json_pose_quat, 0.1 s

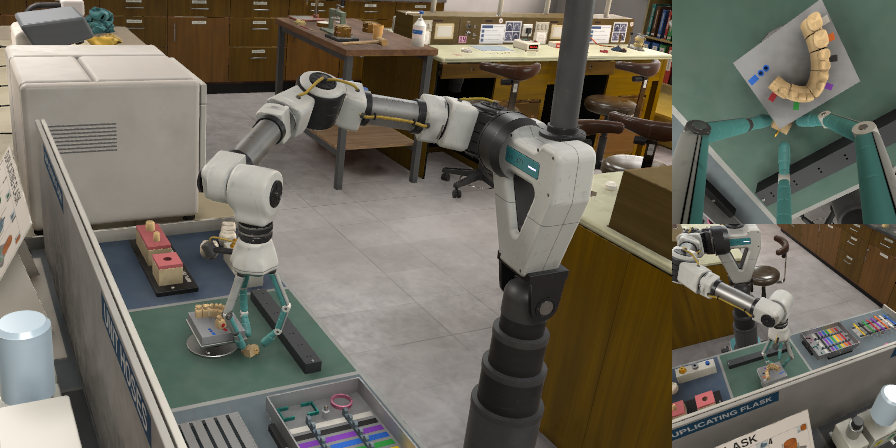R 615 36 32, 0 0 -100, -83 -55 0, 35, tips 0 -24 199, 21 12 199, -20 12 199. Base. Camera 925 1221 784, -33 -86 -39, -94 33 8
{"arm": {"position": [0.615, 0.036, 0.032], "rotation": [0.001, 0.881, -0.474, -0.002], "gripper": 0.035, "thumb": [0.000, -0.024, 0.199], "index": [0.021, 0.012, 0.199], "middle": [-0.020, 0.012, 0.199]}, "base": [0.000, 0.000, 0.000]}

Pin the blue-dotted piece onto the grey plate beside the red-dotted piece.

{"arm": {"position": [0.614, 0.035, 0.016], "rotation": [0.000, 0.882, -0.471, -0.002]}}
